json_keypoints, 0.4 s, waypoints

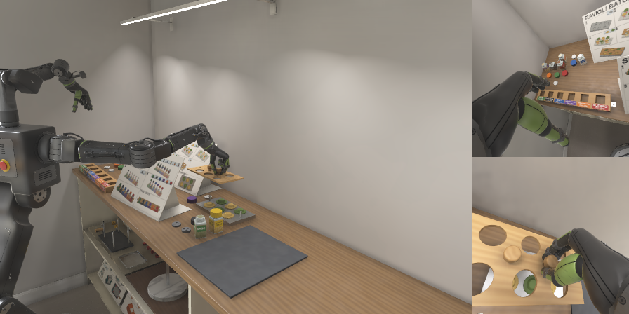R 409 -733 195, 3 3 -100, 57 -82 -1, 9, tips 15 33 125, 24 58 126, 5 55 125, -10 43 56, -22 42 51. L 427 -12 446, 0 0 -100, -100 0 0, 96, tips 15 12 123, 21 -106 124, 4 -106 125, -13 -107 122, -28 -104 102. Base. Camera -996 -1141 645, 94 22 -25, 23 -97 3
{"right": {"points": [405.8, -736.1, 315.0, 401.1, -720.9, 195.1, 417.6, -744.7, 195.0], "thumb": [15.1, 32.9, 124.5], "index": [24.1, 58.3, 126.3], "middle": [5.5, 55.5, 124.8], "ring": [-9.9, 43.0, 56.2], "little": [-21.8, 41.9, 50.9]}, "left": {"points": [427.6, -12.5, 565.6, 369.4, -12.5, 445.7, 485.4, -12.4, 445.5], "thumb": [15.0, 12.0, 123.1], "index": [21.1, -105.6, 124.2], "middle": [4.0, -106.2, 125.3], "ring": [-12.5, -106.9, 121.5], "little": [-28.1, -104.4, 102.2]}, "base": [0.0, 0.0, 0.000]}

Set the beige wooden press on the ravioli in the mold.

{"right": {"points": [367.7, -801.4, 220.0, 365.8, -790.1, 100.2, 377.2, -806.5, 100.1], "thumb": [16.1, 46.9, 120.5], "index": [22.1, 47.3, 122.3], "middle": [6.5, 51.4, 122.8], "ring": [-10.1, 42.4, 55.9], "little": [-21.2, 41.1, 51.5]}, "left": {"points": [427.7, -12.4, 565.6, 369.5, -12.3, 445.7, 485.5, -12.2, 445.5]}, "base": [0.0, 0.1, 0.000]}
